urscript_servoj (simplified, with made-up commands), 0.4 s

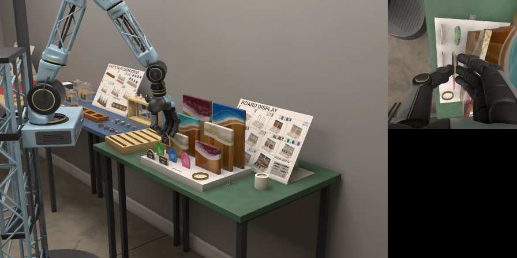R joints 3 16 2 133 10 26 -43, 542 15 166, 9 8 -99, 83 55 12, 0, tips 0 -7 175, 30 19 178, 0 15 177, -30 19 178. Torso joints 528. Base. Camera 459 -2060 812, 10 95 -29, 99 -10 0
servoj([0.0486, 0.2853, 0.0349, 2.3174, 0.1705, 0.4509, -0.7520])
rq_move(255)
set_thumb([0.000, -0.007, 0.175])
set_index([0.030, 0.019, 0.178])
set_middle([0.000, 0.015, 0.177])
set_ring([-0.030, 0.019, 0.178])
set_torso([0.528])
set_base([0.000, 0.000, 0.0000])

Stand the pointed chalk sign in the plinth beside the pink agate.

servoj([0.1840, 0.4037, 0.0085, 2.2188, 0.1955, 0.4514, -0.9514])
set_thumb([0.000, 0.003, 0.171])
set_middle([0.000, 0.001, 0.172])
